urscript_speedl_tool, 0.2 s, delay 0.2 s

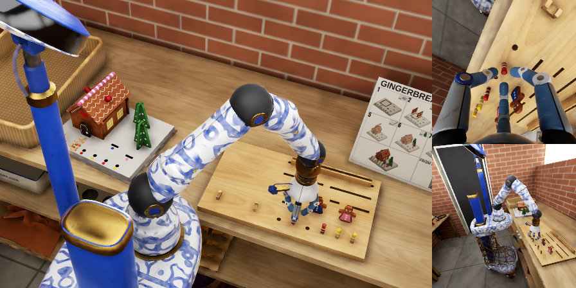R 284 1338 1022, -2 100 -2, 34 3 94, 26, tips 0 -21 146, 18 10 147, -18 10 147. Base. Camera 2216, 2 72 70, 100 -3 0

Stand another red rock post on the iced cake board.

speedl(in_tool([0.000, 0.002, 0.026, 0.00, 0.00, 0.00]), a=5)
rq_move(209)
set_thumb([0.000, 0.000, 0.000])
set_index([0.000, 0.000, 0.000])
set_middle([0.000, 0.000, 0.000])
set_base([0.000, 0.000, 0.00])
